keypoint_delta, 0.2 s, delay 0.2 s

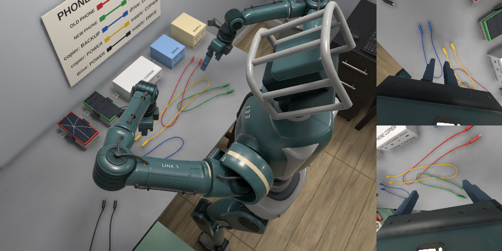R 146 962 892, -31 94 -14, 57 30 76, 110. L -105 961 561, -9 100 -3, -13 2 99, 22. Base. Camera 1122, 5 85 52, 100 -5 0

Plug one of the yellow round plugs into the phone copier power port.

L490546525479497487505498495 B500500500
